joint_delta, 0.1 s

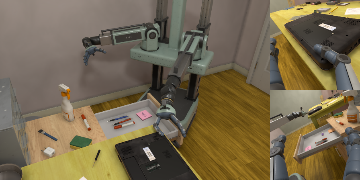R joints 55 82 67 84 -104 14, 481 -381 311, 65 76 -7, 68 -62 -39, 126, tips 0 -75 146, 12 74 147, -12 74 147. L joints 5 86 233 -45 -17 125, 921 294 282, 92 28 -27, 23 -95 -21, 76, tips 0 6 143, 12 -88 140, -12 -88 140. Torso joints 373. Camera 1652 529 1000, -74 -38 -55, -46 89 1

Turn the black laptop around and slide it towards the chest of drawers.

R499500500500500501500 L494493505481500519517t500513502i500500500m500500500 T499
